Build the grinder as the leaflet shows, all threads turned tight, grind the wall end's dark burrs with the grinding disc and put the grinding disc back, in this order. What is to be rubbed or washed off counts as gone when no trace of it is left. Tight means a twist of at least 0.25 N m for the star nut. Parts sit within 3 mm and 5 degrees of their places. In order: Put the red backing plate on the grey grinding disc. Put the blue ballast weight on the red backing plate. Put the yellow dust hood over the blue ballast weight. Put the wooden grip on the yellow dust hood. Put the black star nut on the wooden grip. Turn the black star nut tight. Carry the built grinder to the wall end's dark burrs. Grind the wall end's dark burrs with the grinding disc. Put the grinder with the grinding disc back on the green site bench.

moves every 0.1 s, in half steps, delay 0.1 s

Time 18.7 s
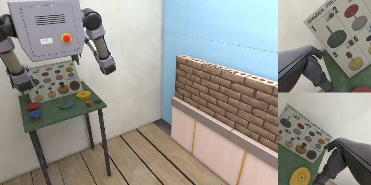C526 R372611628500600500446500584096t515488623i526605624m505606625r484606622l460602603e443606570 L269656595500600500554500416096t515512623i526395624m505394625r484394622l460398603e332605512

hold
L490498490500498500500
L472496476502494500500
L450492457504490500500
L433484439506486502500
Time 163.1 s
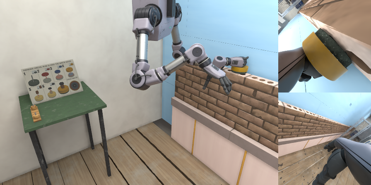C526 R596612484503600497588496453096t515488623i526605624m505606625r484606622l460602603e498599490 L700625633577501564436492576000t516449619i521444625m505456623r489456619l467427609e575609655

L470514524l500503500
hold
L482514506
hold
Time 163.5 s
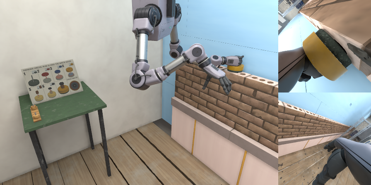C526 R596612484503600497588496453096t515488623i526605624m505606625r484606622l460602603e498599490 L696625639577500564436493577000t516449619i521444625m505456623r489456619l467428609e572608661

hold
L472514522
L460514540
L447516557l500502500
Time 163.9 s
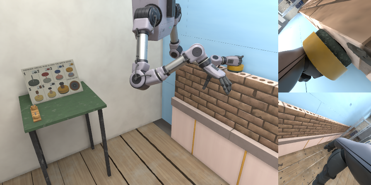C526 R596612484503600497588496453096t515488623i526605624m505606625r484606622l460602603e498599490 L695625640576500565436493576000t516448619i521444625m505456623r489456619l467429609e571607662

L441516561l500502500
L445516555
L460514542508506496500
L484514496500506490500
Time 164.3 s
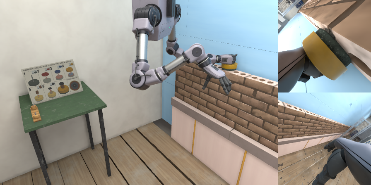C526 R596612484503600497588496453096t515488623i526605624m505606625r484606622l460602603e498599490 L687625651576501565436493576000t516448619i521444625m505456623r489456619l467430609e565603674

L498516464494504488500l500502500
L486512490504506494500l500502500
L472512518514502500500
L482514500504498494500
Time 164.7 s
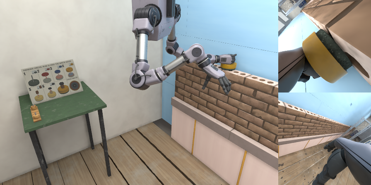C526 R596612485503600497588496453096t515488623i526605624m505606625r484606622l460602603e498599490 L688625651578501562438496578000t516449619i521444625m505456623r489456619l467429609e566602676

L496516470494500488500l500502500
L486512490504504494500
L472512518514502502500
L482514502504498496500
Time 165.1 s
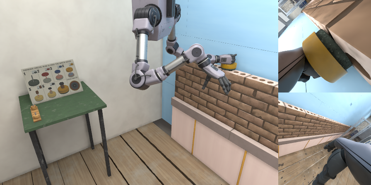C526 R596612484503600497588496453096t515488623i526605624m505606625r484606622l460602603e498599490 L688625651578501562438496578000t516448619i521444625m505456623r489456619l467429609e566602676

L502516462494500488500
L517512434494502488500
L521512426
L513512448
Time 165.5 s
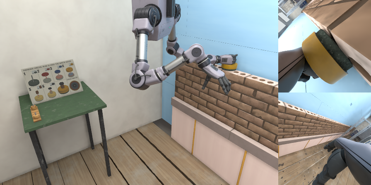C526 R595612485503600497588496453096t515488623i526605624m505606625r484606622l460602603e498599490 L690625647578501562438498578000t516449619i521445624m505456623r489456619l467428609e568604671

hold
hold
hold
L484512508508492496500
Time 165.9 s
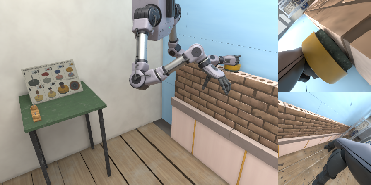C526 R595612485503600497588496453096t515488623i526605624m505606625r484606622l460602603e498599490 L692625642580502560440497580000t516449619i521445624m505456623r489456619l467428609e570606667

L476512530516492500500
L457514560514492498500
L439516587l500502500
L439516587
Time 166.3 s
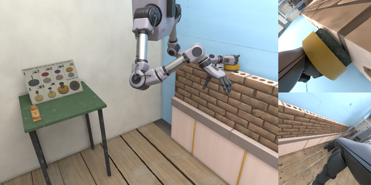C526 R595611483503600497588496453096t515488623i526605624m505606625r484606622l460602603e498599490 L688625648578502563437493578000t516448619i521444625m505456623r489456619l467430609e565602676

L449516565
L462516538
L478516520
hold
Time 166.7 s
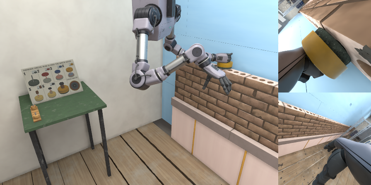C526 R596612484503600497588496453096t515488623i526605624m505606625r484606622l460602603e498599490 L683625659576502564436493576000t516447619i521443625m505456623r489456619l467430609e562598684

hold
L472516528
L461516548
L449518565
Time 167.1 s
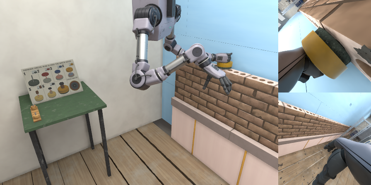C526 R596611483503600497588496453096t515488623i526605624m505606625r484606622l460602603e498599490 L682625660575502566435494575000t516447619i521443625m505456623r489456619l467430609e562597685

L447516571
L453514565
L461514548508506494500
L488514502500504488500
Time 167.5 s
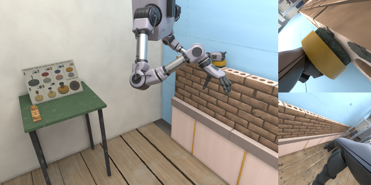C526 R595612484503600497588496453096t515488623i526605624m505606625r484606622l460602603e498599490 L674625672577502564436492576000t516447619i521443625m505456623r489456619l467429609e559586697

L506516472494504486500
L492512496504504494500
L478512522514502498500
L488512502506498492500
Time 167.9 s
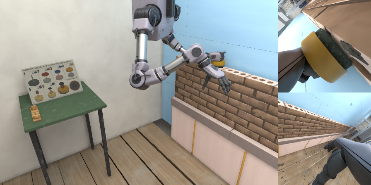C526 R595612485503600497588496453096t515488623i526605624m505606625r484606622l460602603e498599490 L674625672578502562438495578000t516448619i521444625m505456623r489456619l467428609e559586698

L502514476496500488500
L492512496504502492500
L478510522514500498500
L490512502506496492500
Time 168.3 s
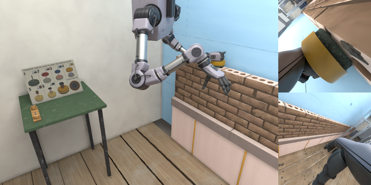C526 R595612485503600497588496453096t515488623i526605624m505606625r484606622l460602603e498599490 L674625672579502562438495579000t516448619i521444625m505456623r489456619l467429609e560585698

L508514468494498486500
L525512440494502486500
L531512428
L521512452l500503501
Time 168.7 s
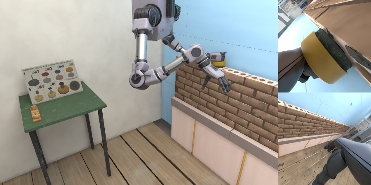C526 R595612485503600497588496453096t515488623i526605624m505606625r484606622l460602603e498599490 L676625668579502561439497579000t516448619i521444625m505457622r489456619l467428609e560589695

hold
hold
Ll500503500
L496512492500492490500
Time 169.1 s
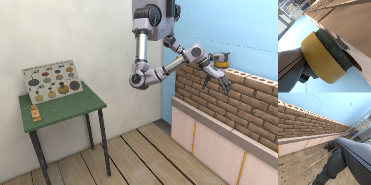C526 R595612485503600497588496453096t515488623i526605624m505606625r484606622l460602603e498599490 L679625663580502560440497580000t516448619i521445625m505457622r489456619l466427609e562592691

L494512502508492494500
L488512516516492498500l500503500
L474512540514492496500
L459514562510494494500l500503500
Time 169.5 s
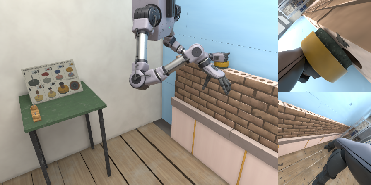C526 R595612484503600497588496453096t515488623i526605624m505606625r484606622l460602603e498599490 L679625664580502560440493580000t516448618i521444625m505457622r489456619l467428609e561591692

L455514568
L465514550508500492500
L492514502500500488500
L512514472494502486500
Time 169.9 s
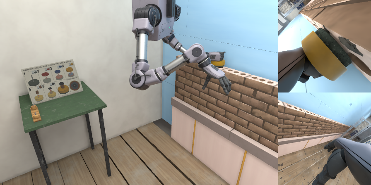C526 R595612484503600497588496453096t515488623i526605624m505606625r484606622l460602603e498599490 L673625674577501563437493577000t516447618i521444625m505457622r489456619l467429609e559584699

L496512492504502492500
L480512518514498498500
L492512502504496492500
L508514476496498486500
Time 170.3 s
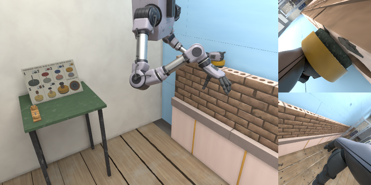C526 R596612484503600497588496453096t515488623i526605624m505606625r484606622l460602603e498599490 L673625673578502562438493578000t516448618i521444625m505457622r489456619l467428609e560584700

L494512496504500492500
L478512520512498496500
L490512502504496492500
L512514470494498486500
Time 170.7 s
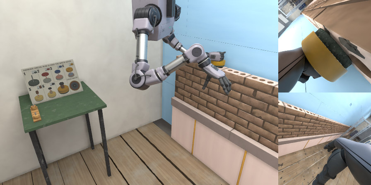C526 R596612484503600497588496453096t515488623i526605624m505606625r484606622l460602603e498599490 L673625673579502562438494578000t516448618i521444625m505457622r489456619l467428609e560584700

L529514444494500486500
L533512432
L521512452l500503500
hold
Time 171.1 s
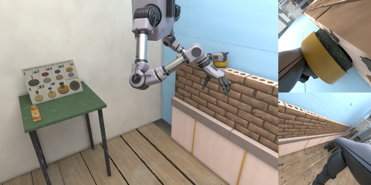C526 R595612485503600497588496453096t515488623i526605624m505606625r484606622l460602603e498599490 L679626665579502561439497579000t516448619i521444625m505458621r489456619l466427609e562592692

L496512490
hold
L496512492500494488500
L492512502508492494500
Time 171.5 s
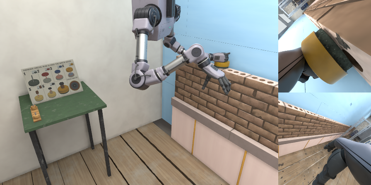C526 R595612485503600497588496453096t515488623i526605624m505606625r484606622l460602603e498599490 L680626664580503560440497580000t516448618i521444625m505458621r489456619l466427609e562592691

L486514516516492498500
L472514540514494496500l500503501
L457514562t504475485l500503501
L453516569
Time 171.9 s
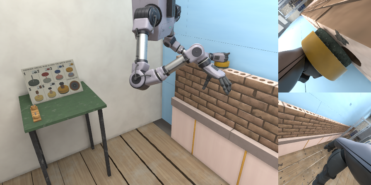C526 R595611483503600497588496453096t515488623i526605624m505606625r484606622l460602603e498599490 L679625665579502562438492578000t516447618i521443625m505458622r489456619l467428609e561591693

L461514550506500492500l500503500
L492516504500502488500
L514516474494502486500
L496514496502502492500i498522490l500503500
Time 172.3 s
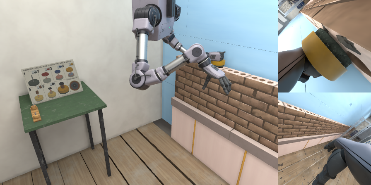C526 R595612484503600497588496453096t515488623i526605624m505606625r484606622l460602603e498599490 L674625673577501563437495577000t516447619i521443625m505458621r489456619l466427609e560585698

L480512520512498496500
L492512502504496492500
L510514478494498486500t504475484
L496512496504500492500
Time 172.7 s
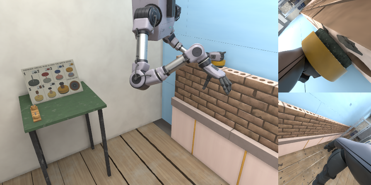C526 R595612485503600497588496453096t515488623i526605624m505606625r484606622l460602603e498599490 L674626673578502563437495578000t516448619i521444625m505459621r489456619l466426609e560586698

L480512520514498496500
L490512504504496490500
L514514472492498486500
L531514442494500486500
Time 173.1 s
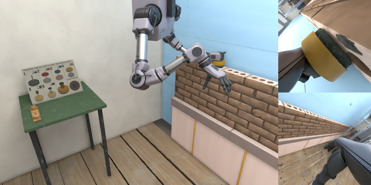C526 R595612484503600497588496453096t515488623i526605624m505606625r484606622l460602603e498599490 L674626673578501563437495578000t516448619i521444625m505460620r489456619l466427609e560585698

L537512430498498488500
L519512450m500501500
L500512480
hold
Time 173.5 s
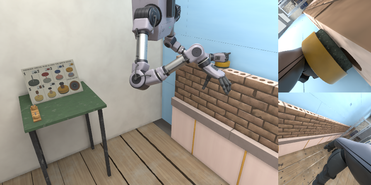C526 R595612484503600497588496453096t515488623i526605624m505606625r484606622l460602603e498599490 L681626665579502561439497579000t515448619i521445625m505461619r489456619l466425609e563593690

hold
L482512500508494494500
L470512516516494500500
L452514541514494498500
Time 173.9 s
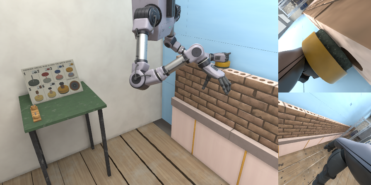C526 R595612484503600497588496453096t515488623i526605624m505606625r484606622l460602603e498599490 L681626665579501561439495579000t516448619i521445625m505461619r489456619l466426609e563592691

L437516567l500503500
L431516579
L435516577508504496500
L445516567
